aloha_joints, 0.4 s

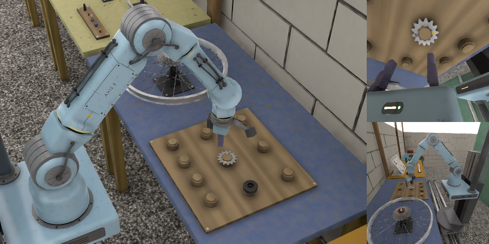R joints -2 38 -4 108 -5 39 -151, 553 -10 902, 0 1 -100, -70 -71 -1, 70. Torso joints 535. Base. Camera -16 -909 1949, 33 66 -67, 89 -45 -1
[-0.028, 0.667, -0.070, 1.889, -0.083, 0.680, -2.640, 0.97, 0.535, 0.000, 0.000, 0.000]

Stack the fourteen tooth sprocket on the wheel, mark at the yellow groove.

[0.037, 0.719, -0.063, 1.898, -0.058, 0.610, -2.673, 0.97, 0.536, 0.000, 0.000, 0.000]
